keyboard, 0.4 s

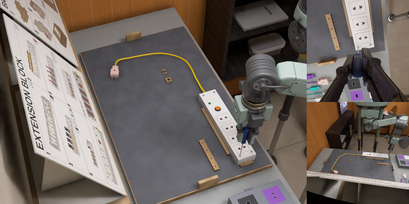R 227 970 702, -1 100 2, 99 1 15, 14. Base. Camera 1124, -2 76 65, 100 2 0

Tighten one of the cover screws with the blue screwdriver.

> s1 e52 x8
